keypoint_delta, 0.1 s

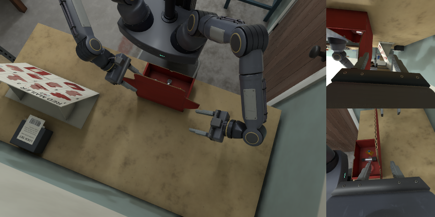R -101 847 336, 66 71 -25, -35 -1 -94, 56. L 135 871 180, -83 47 30, -35 -1 -94, 70. Base. Camera 1049, 1 97 26, 100 -1 0

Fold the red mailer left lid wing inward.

R500500501486500462514501537 L500500500
